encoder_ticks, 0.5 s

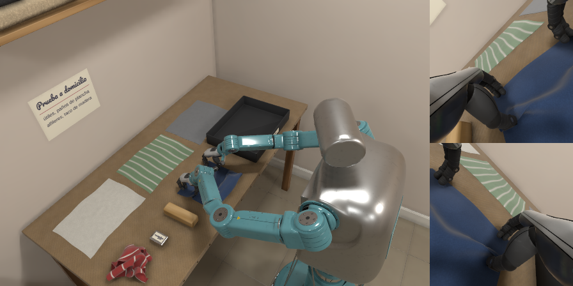R joints 64 9 -54 60 20 -64 44, 676 -89 816, 4 0 -100, 100 0 4, 47, tips 15 13 124, 21 73 125, 4 77 125. L joints 75 13 -77 58 35 -57 55, 681 94 816, 4 0 -100, -100 0 -4, 50, tips 14 -10 124, 21 -72 125, 4 -77 125. Torso joints 267. Base. Camera -8 806 2006, 43 -59 -68, -84 -55 -6
2778,2146,1430,2735,2273,1321,2546,47,15,13,124,21,73,125,4,77,125,2902,2196,1175,2710,2449,1396,2668,50,14,-10,124,21,-72,125,4,-77,125,267,0,0,2048

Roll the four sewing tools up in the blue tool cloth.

2783,2135,1429,2701,2271,1342,2540,32,16,26,123,21,67,124,4,73,125,2899,2187,1173,2687,2440,1415,2667,42,15,-10,124,21,-72,125,4,-74,125,266,0,0,2048
